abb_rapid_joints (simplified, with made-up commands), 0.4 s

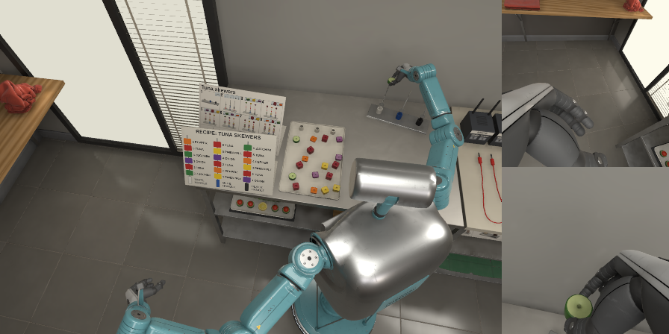R joints 67 57 -30 59 50 -67 50, 620 -583 245, 35 28 -89, 62 -79 -1, 18, tips 15 24 124, 16 69 125, 7 45 63. L joints 110 115 -68 70 102 -96 36, 219 684 340, 37 -64 -67, -52 -74 42, 36, tips 15 -21 125, 21 -72 126, 4 -72 125. Torso joints 353. Base. Camera -176 470 1433, 49 -19 -85, -45 -89 -6
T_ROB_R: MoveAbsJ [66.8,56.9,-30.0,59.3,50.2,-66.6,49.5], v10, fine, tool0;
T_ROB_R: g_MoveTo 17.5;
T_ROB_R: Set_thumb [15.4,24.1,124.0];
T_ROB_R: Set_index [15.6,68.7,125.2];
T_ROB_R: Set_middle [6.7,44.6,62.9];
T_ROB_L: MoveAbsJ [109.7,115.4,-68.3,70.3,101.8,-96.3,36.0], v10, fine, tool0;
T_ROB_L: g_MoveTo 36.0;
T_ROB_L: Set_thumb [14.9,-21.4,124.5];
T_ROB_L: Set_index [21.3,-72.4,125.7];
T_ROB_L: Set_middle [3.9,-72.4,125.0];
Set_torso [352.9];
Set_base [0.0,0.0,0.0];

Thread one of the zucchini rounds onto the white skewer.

T_ROB_R: MoveAbsJ [65.6,55.7,-30.1,57.9,49.5,-64.3,49.6], v50, fine, tool0;
T_ROB_R: g_MoveTo 2.2;
T_ROB_R: Set_thumb [16.3,34.9,121.9];
T_ROB_R: Set_index [17.1,57.7,122.9];
T_ROB_R: Set_middle [6.7,44.7,62.9];
T_ROB_L: Set_thumb [14.9,-21.5,124.5];
T_ROB_L: Set_index [21.2,-72.6,125.7];
T_ROB_L: Set_middle [4.6,-72.9,125.4];
